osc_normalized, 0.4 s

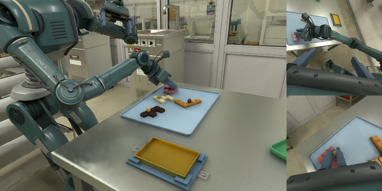R 559 75 39, 57 46 -68, 64 -77 1, 14. L 320 74 287, 27 -68 -68, -70 -62 34, 110. Base. Camera 671 -794 366, -26 88 -39, 96 26 -5

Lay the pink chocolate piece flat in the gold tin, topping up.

[0.030, -0.176, 0.233, 0.000, 0.000, 0.000, 0.76, 0.000, 0.000, 0.000, 0.000, 0.000, 0.000, -1.00, 0.000, 0.000, 0.000]
